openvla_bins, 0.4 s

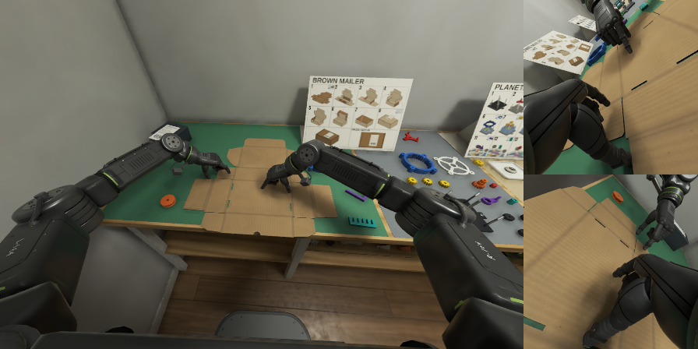R 50 53 640, 2 68 73, -98 -13 15, 61, tips 13 -11 103, 13 89 104, 5 37 63, -8 34 56, -17 33 50. L -170 1 689, 19 63 75, -96 29 0, 48, tips 8 2 103, 12 -81 105, 5 -36 63, -8 -34 56, -17 -32 50. Base. Head 2 47. Camera 526, 0 -68 -73

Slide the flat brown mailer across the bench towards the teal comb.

128 136 136 128 128 128 192 128 128 128 128 128 128 128 128 128 128 128 128 128 128 128 128 121 123 128 128 128 158 130 128 128 128 128 128 128 128 128 128 128 128 128 128 128 128 128 128 128 128
